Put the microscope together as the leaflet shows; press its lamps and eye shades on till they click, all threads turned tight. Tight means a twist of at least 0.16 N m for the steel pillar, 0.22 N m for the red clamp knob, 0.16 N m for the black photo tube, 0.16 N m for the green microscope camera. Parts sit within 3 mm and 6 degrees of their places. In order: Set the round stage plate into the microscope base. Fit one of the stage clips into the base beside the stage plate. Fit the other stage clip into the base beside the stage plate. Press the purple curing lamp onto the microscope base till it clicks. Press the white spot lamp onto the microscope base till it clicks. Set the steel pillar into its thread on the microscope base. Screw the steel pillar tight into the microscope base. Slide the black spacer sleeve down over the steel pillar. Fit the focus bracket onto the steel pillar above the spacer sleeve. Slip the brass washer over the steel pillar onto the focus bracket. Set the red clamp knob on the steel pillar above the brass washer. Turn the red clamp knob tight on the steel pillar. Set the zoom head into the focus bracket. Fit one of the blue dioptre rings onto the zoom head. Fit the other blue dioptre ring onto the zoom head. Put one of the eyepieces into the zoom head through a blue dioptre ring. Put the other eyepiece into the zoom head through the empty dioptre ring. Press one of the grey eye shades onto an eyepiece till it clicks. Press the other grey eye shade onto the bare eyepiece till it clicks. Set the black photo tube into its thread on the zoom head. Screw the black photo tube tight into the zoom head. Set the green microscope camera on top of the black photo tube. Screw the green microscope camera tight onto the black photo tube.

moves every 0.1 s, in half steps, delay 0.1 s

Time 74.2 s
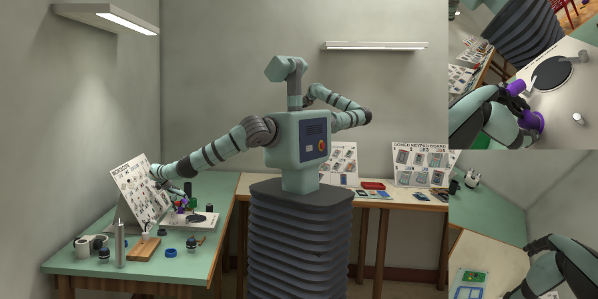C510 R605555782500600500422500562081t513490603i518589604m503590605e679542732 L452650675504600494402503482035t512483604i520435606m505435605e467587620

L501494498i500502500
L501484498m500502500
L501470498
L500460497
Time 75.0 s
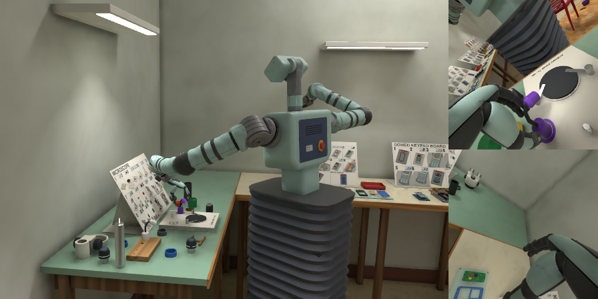C510 R605555782500600500422500562081t513490603i518589604m503590605e679542732 L452638675504600494402503482035t513484604i520437606m505437605e463581615

L494440479500488500500
L486448451502476501500
L477458422502462501500
L469470400502450501500
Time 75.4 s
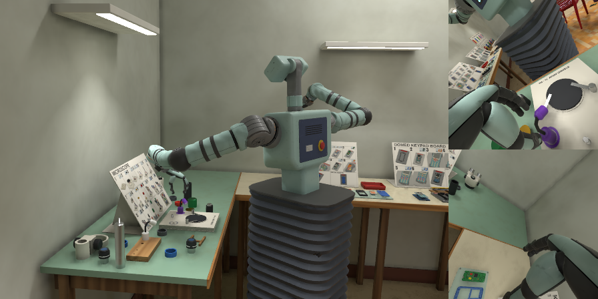C510 R605555782500600500422500562081t513490603i518589604m503590605e679542732 L450626667503600495405501468038t513486604i520435606m505435605e461576599

L464482391500444503500
L464490391500440503500
L467494393500438503500
L468500396500438503500
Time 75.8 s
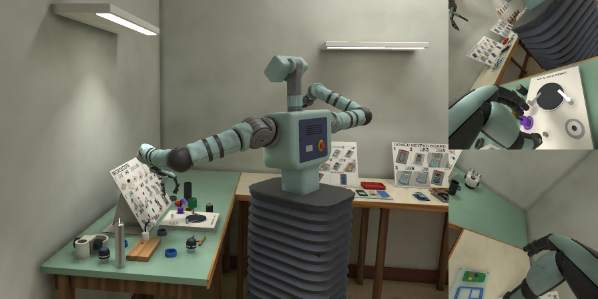C510 R605555782500600500422500562081t513490603i518589604m503590605e679542732 L442623644502600497428499430038t513486604i520435606m505435605e467569572

L468504399500438503500
L469508397500438503500
L470514396502438501500
L469522395502442501500
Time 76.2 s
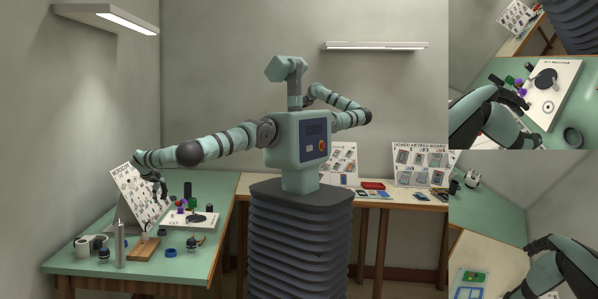C510 R605555782500600500422500562081t513490603i518589604m503590605e679542732 L435624621502600498469499405038t513486604i520435606m505435605e478559554

L469530400500446503500
L475540415500454503500
L482546438500466503500
L490544465499478502500e515520492
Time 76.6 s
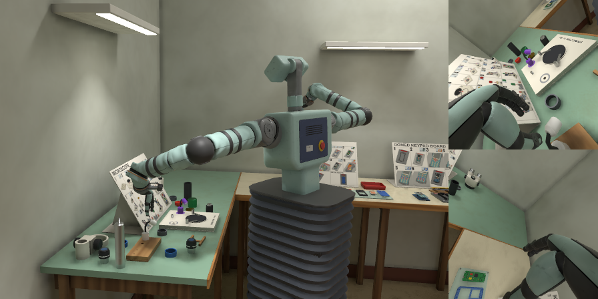C510 R605555782500600500422500562081t513490603i518589604m503590605e679542732 L428633600500600500510500400038t513486604i520435606m505435605e485559547

L497534485500486500500e503514500
L500516494500492500500e503510500
Le500504500
L502498501
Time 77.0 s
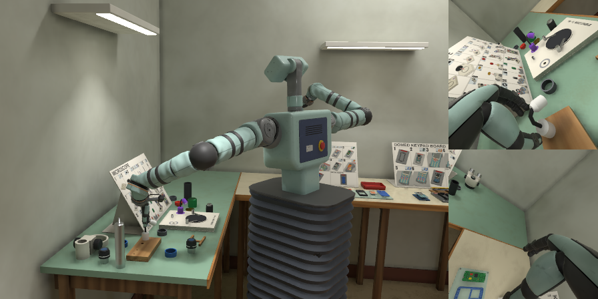C510 R605555782500600500422500562081t513490603i518589604m503590605e679542732 L427638598501600500517500401038t513486604i520435606m505435605e486561546

hold
hold
L501500498
L502514501500502500500
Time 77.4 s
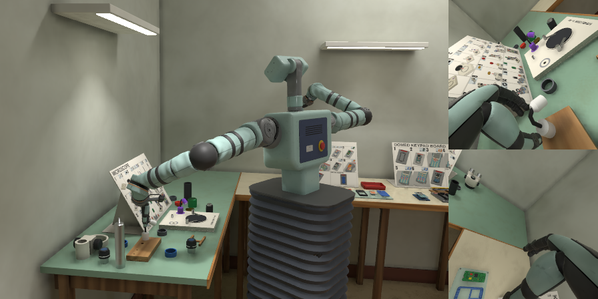C510 R605555782500600500422500562081t513490603i518589604m503590605e679542732 L427639598500600500517500401038t513486604i520435606m505435605e486562547

L500530503500504500500
L500536503
L502534501502502501500
L501530498
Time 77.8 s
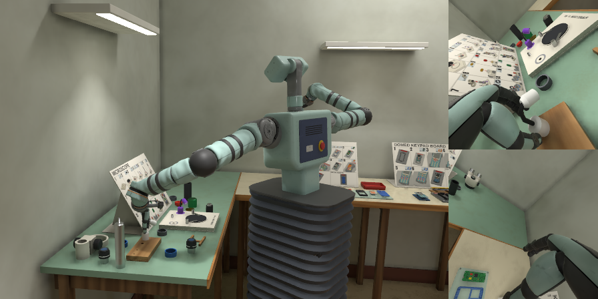C510 R605555782500600500422500562081t513490603i518589604m503590605e679542732 L427647598500600500514500401038t513486604i520435606m505435605e486569549

L501524498
L502514501
hold
L501498498
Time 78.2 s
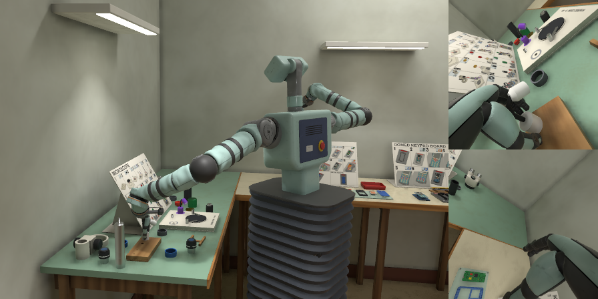C510 R605555782500600500422500562081t513490603i518589604m503590605e679542732 L427651599500600501514500401038t513486604i520435606m505435605e486573550

Lt500497500i500503500m500503500
Lt500495500i500505500m500505500
Li500505500
Lt500496500i500506500m500505500
Lt500497500i500506500m500505500
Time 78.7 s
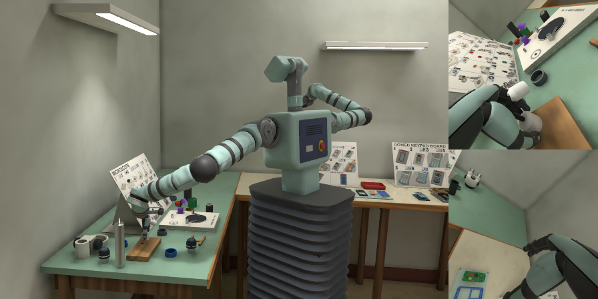C510 R605555782500600500422500562081t513490603i518589604m503590605e679542732 L427650598500600500514500401030t513482604i520440606m505439605e486572550

Lt500497500i500506500m500505500
Lt500497500i500506500m500505500
Lt500497500i500501499m500505500
Lt500496499i499504499m500502499
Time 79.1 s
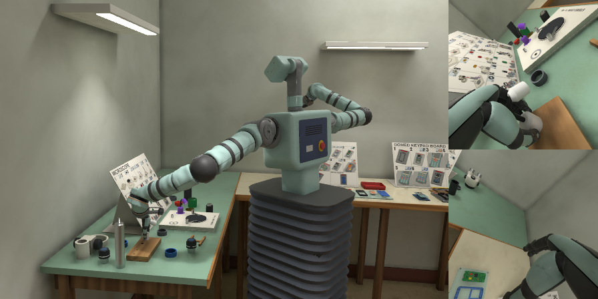C510 R605555782500600500422500562081t513490603i518589604m503590605e679542732 L427650599500600500514500401022t513480604i520445606m505445606e486572550

Lt501483496i499510497m500507497
Lt502477492i498513496m500510495
hold
Lt502478492i498514495m499511495
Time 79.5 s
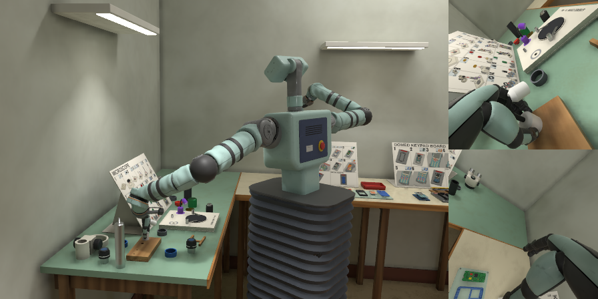C510 R605555782500600500422500562081t513490603i518589604m503590605e679542732 L427651598500600500514500401019t513477604i520446605m505445605e486573550

hold
L501494498
L501484498i497514496
L500472500
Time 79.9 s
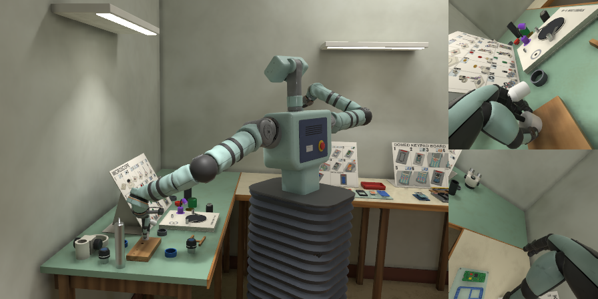C510 R605555782500600500422500562081t513490603i518589604m503590605e679542732 L427649598500600500514500401018t513477604i521446605m504446605e486572549

L500460500
L500454500
L503458500e495464493
L501468498
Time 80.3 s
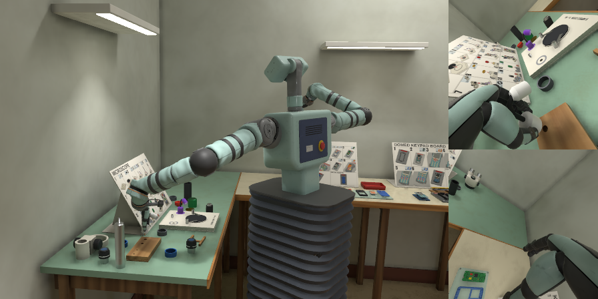C510 R605555782500600500422500562081t513490603i518589604m503590605e679542732 L427641598500600500514500401018t512477604i520446606m504446605e486564547

L500482500
hold
hold
L501496498
hold
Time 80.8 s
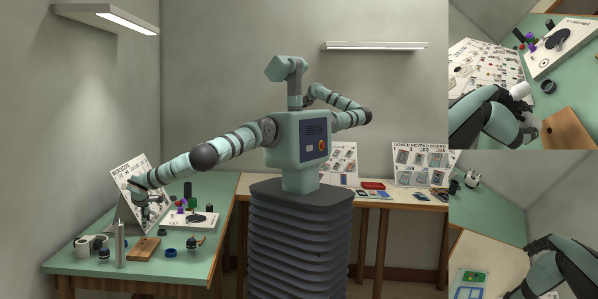C510 R605555782500600500422500562081t513490603i518589604m503590605e679542732 L427639598500600500514500401018t512477604i520446606m504446605e486563547

L503494503
L508482512
L515468529
L527466555t503477491i497515494m500512495
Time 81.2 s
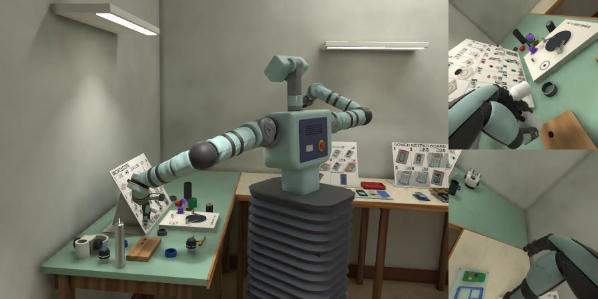C510 R605555782500600500422500562081t513490603i518589604m503590605e679542732 L428636602500600500514500401018t512477604i520446606m504446605e486559546

L540470576500498497500t504473490i497517494m500513495
L545476589t504471488i497518493m500514494e477462517
Re500500500 L547486596t505469486i497518492m500515493e469474527
Re501502498 L549496597501500498500e468494531
